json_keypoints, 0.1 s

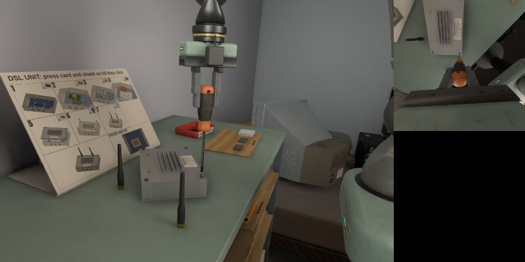R 446 127 227, 0 0 -100, -71 -70 0, 31. Base. Camera 228 651 322, 39 -88 -28, -91 -42 4
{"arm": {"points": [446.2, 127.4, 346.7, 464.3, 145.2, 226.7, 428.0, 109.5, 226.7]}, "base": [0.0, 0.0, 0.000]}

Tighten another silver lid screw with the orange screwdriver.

{"arm": {"points": [445.8, 126.5, 346.7, 451.6, 146.5, 226.7, 440.1, 106.3, 226.7]}}
